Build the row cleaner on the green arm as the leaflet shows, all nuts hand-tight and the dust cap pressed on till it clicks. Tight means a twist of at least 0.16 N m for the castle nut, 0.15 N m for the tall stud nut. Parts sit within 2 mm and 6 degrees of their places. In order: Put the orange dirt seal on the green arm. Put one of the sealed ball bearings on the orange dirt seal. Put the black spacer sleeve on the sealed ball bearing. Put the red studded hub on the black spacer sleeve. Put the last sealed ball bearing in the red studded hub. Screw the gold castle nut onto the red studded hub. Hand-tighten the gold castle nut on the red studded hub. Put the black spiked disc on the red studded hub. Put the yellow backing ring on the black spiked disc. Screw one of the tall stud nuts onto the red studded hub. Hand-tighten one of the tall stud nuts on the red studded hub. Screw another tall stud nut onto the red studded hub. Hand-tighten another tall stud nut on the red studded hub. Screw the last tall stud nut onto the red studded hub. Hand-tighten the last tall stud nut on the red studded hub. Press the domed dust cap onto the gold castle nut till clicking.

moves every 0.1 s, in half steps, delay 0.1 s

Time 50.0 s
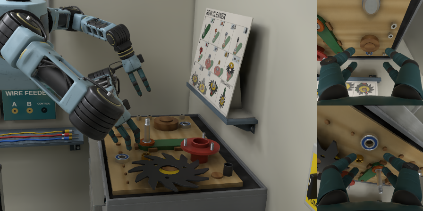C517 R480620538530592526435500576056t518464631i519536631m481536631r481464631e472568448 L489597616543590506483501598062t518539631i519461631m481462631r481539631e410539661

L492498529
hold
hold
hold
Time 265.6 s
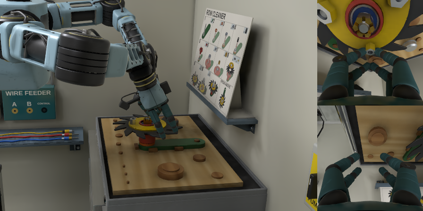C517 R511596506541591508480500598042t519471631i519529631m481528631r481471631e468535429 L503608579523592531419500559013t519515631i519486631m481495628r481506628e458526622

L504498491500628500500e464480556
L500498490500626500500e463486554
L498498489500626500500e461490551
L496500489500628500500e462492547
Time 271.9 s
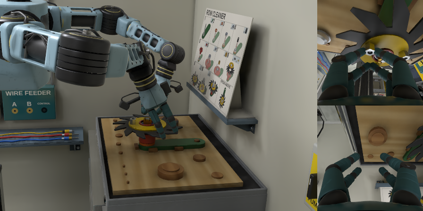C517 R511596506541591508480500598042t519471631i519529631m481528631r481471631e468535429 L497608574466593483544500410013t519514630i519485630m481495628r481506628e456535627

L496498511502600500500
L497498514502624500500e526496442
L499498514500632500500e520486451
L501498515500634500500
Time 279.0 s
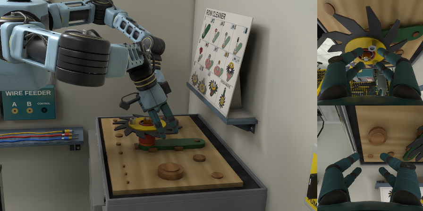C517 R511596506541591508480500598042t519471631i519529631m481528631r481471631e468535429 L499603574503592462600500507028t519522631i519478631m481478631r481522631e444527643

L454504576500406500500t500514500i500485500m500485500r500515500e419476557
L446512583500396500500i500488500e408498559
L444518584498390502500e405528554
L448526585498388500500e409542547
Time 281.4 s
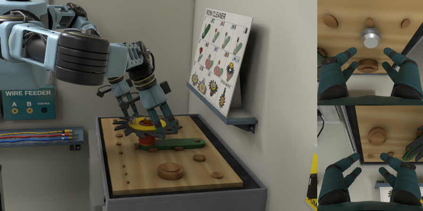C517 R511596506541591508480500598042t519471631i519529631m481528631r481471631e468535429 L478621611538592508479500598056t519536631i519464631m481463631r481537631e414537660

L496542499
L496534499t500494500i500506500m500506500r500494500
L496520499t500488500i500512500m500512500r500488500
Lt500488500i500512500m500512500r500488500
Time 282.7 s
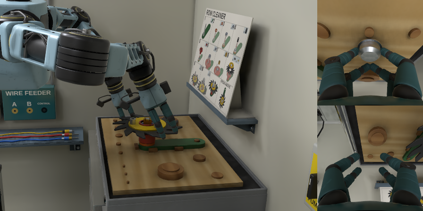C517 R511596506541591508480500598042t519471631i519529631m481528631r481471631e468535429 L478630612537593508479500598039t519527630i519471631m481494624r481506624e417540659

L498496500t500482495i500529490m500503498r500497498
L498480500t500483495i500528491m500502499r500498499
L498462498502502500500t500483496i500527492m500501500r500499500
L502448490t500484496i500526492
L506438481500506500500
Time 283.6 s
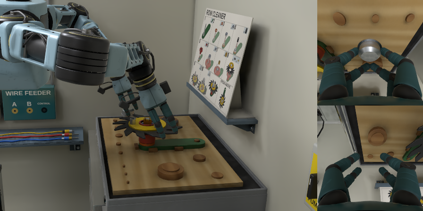C517 R511596507541591508480500598042t519471631i519529631m481528631r481471631e468535429 L480616608537593506483500598039t519527631i519471631m481493626r481507626e416535660

L550412386500524500500
L558442367500524500500m500501500r500499500e625468428
L562474357500522500500t499484496i500527492m500502500r500498500e631480408
L559492359500522498500e618488400
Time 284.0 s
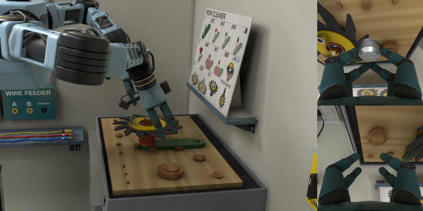C517 R511596507542591508480501598042t519471631i519529631m481528631r481471631e468535429 L487599592538593502495500600039t519527631i519471631m481493625r481508625e432529652

L550500377498518498500
L538502404498514498500
L522502443t500485496i500525492m500501499r500499499
Lm500500499r500500499
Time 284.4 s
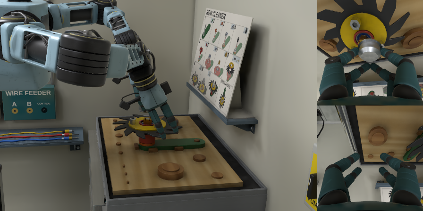C517 R511597506541591508480500598042t519471631i519529631m481528631r481471631e468535429 L498598566537593498508499600039t518527631i519471631m481493626r481507626e450528636

L501500496
L498500502498502500500
hold
Li500526491m500502500r500498500
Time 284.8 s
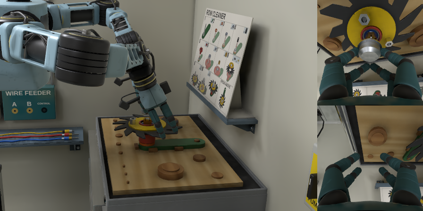C517 R511596506541591508480500598042t519471631i519529631m481528631r481471631e468535429 L500598563538593497510499600039t518527631i519471631m481493625r481508625e452528633

L498502502t501484496i500527491
L497514505
L496528507
L496534507498498500500i500526492
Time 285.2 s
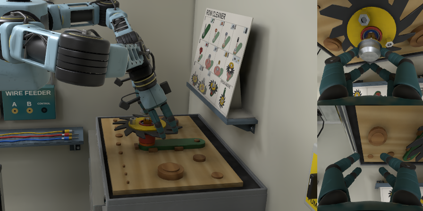C517 R511596506541591508480500598042t519471631i519529631m481528631r481471631e468535429 L500599563537593496510500599039t519527631i519471631m481493626r481507626e452529634

L497532504t499485496i500525492m500501500r500499500
L495526503
L496522501i500524493m500499500r500501500
L496516501t500486497
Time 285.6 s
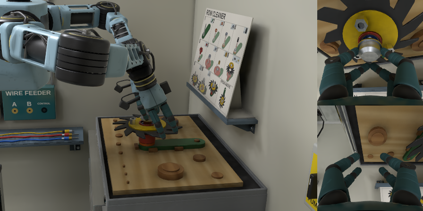C517 R511596506541591508480500598042t519471631i519529631m481528631r481471631e468535429 L500605564538593496509500600039t518527631i519471631m481493626r481507626e452532634

L498512500
L498510500
L498510500
L498512502
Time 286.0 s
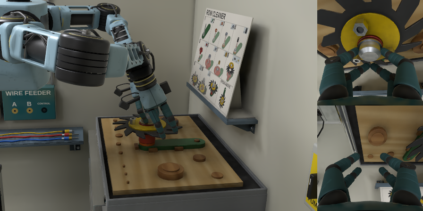C517 R511596506541591508480500598042t519471631i519529631m481528631r481471631e468535429 L500607564537593496509500600040t518527631i519471631m481492626r481508626e452533634

L498514502
hold
hold
hold
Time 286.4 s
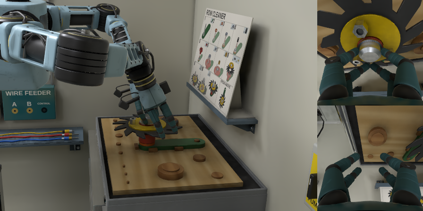C517 R511596506542591508480500598042t519471631i519529631m481528631r481471631e468535429 L499608564538593496510501600039t518527631i519472631m481492626r481508626e452534634

L500506500
L500500500
L500498502
L500494502
L500494502500500498500
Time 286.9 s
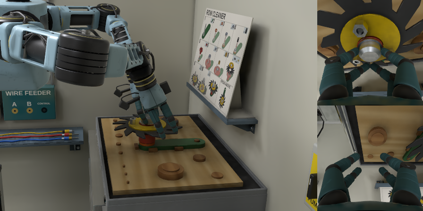C517 R511596506541591508480500598042t519471631i519529631m481528631r481471631e468535429 L500608564537593496510501600039t518527631i519472631m481492626r481508626e452534634

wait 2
L498498500
L498500500
hold
Li499523493
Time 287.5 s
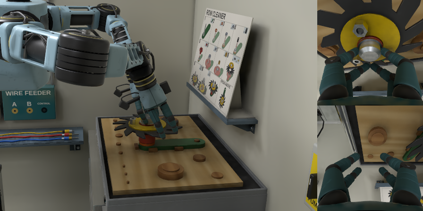C517 R511596506541591508480500598042t519471631i519529631m481528631r481471631e468535429 L499608564538592496510500600040t519527631i519471631m481492626r481508626e452534634

L500500500m500499500r500501500
Lt500486497
hold
Lt500489497i499517495
Lt500496499i500506499
Lt500501500i500499500m500499500r500501500
Lt500503500i500497500m500497500r500503500
Lt500505500i500495500m500495501r500505501
Lt500509500i500491500m500482504r500518504
Lt500507500i500493500m500480504r500520504
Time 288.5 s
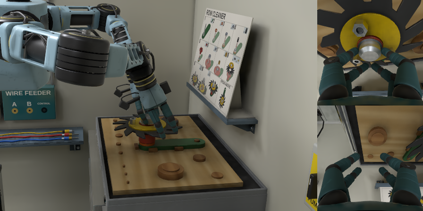C517 R511596506541591508480500598042t519471631i519529631m481528631r481471631e468535429 L500608564538592496510500600046t519531631i519468631m481489626r481511626e452534634

L496500501t500501500i500499500m500482504r500518504
Li500503500m500489502r500511502
Lm500494501r500506501
hold
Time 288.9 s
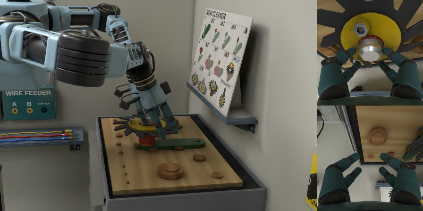C517 R511596506541591508480500598042t519471631i519529631m481528631r481471631e468535429 L500608563538592496509500600054t519534631i519464631m481470631r481530631e452534634

Lm500498500r500502500
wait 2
Lt499501500
Lt499502500
L497498504
Lt500502500
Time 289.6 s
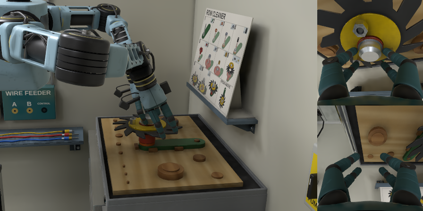C517 R511596506541591508480500598042t519471631i519529631m481528631r481471631e468535429 L500608564538592496509500600051t518533631i519466631m481467631r481534631e452534634

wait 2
L497476505
L495454513t500507500i500496500m500495500r500504500
L489442545500494498500t500508500e470462535
L482446580500488498500t500504500r500504500e447466559
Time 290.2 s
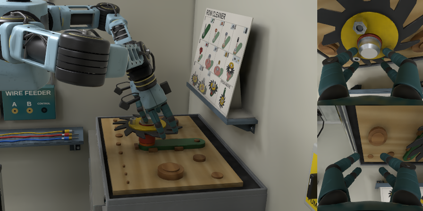C517 R511596506541591508480500598042t519471631i519529631m481528631r481471631e468535429 L500605564538592496509500600053t518535631i519466631m481466631r481534631e451532635

L474464615500482498500t501500500e423480578
L469480641500480498500t500498500e398494589
L467492652500478498500
L466494656501478496500
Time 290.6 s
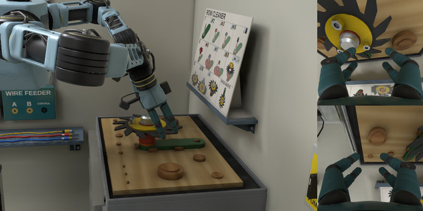C517 R511596506541591508480500598042t519471631i519529631m481528631r481471631e468535429 L496597582540592499501500600060t519539631i519462631m481462631r481538631e439528647

L466496654502476498500
L468496647502478498500
L473498623502482498500
L478498596502486498500
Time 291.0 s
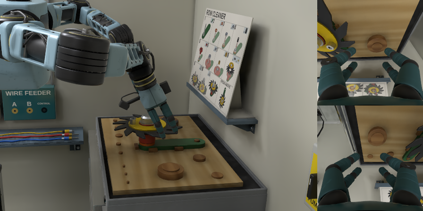C517 R511596507541591508480500598042t519471631i519529631m481528631r481471631e468535429 L491596609541591505487501599059t518538631i519462631m481462631r481538631e416530660

L486498558502490498500
L492498527
hold
hold
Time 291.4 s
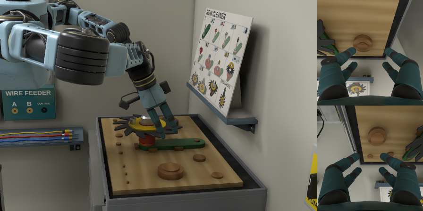C517 R511596507541591508480500598042t519471631i519529631m481528631r481471631e468535429 L488596622542591508481500598059t518538631i519462631m481462631r481538631e404532662

hold
hold
hold
hold
L498498498
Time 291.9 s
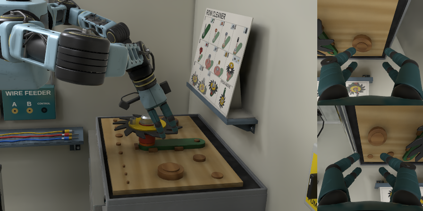C517 R511596507541591508480500598042t519471631i519529631m481528631r481471631e468535429 L488596622542591508481500598059t518538631i519462631m481462631r481538631e404532662

hold
hold
hold
hold
hold
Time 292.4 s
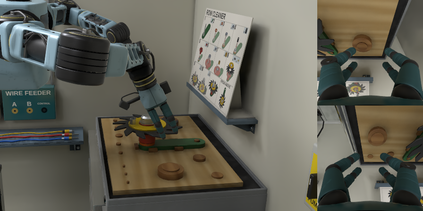C517 R511596506541591508480500598042t519471631i519529631m481528631r481471631e468535429 L488596622541591508481500598059t518538631i519462631m481462631r481538631e405532662

hold
hold
hold
hold
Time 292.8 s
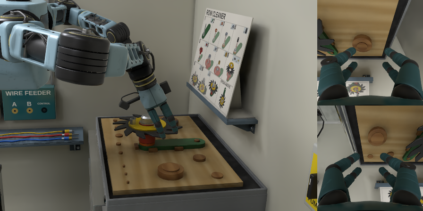C517 R511596506541591508480500598042t519471631i519529631m481528631r481471631e468535429 L488596622542591508481500598059t518538631i519462631m481462631r481538631e405532662

done
